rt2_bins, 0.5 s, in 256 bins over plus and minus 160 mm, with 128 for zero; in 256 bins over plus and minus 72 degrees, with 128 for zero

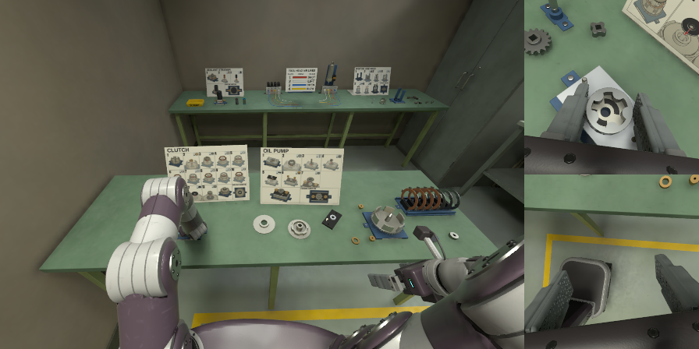R 249 -324 1134, 39 18 -90, 32 -95 -5, 94. L 534 365 919, 54 51 -67, 68 -73 0, 51. Base. Camera 26 3 1667, 75 3 -66, 3 -100 0

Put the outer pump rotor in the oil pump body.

0 128 128 128 128 128 128 0 127 128 123 128 128 128 135 128 128 128
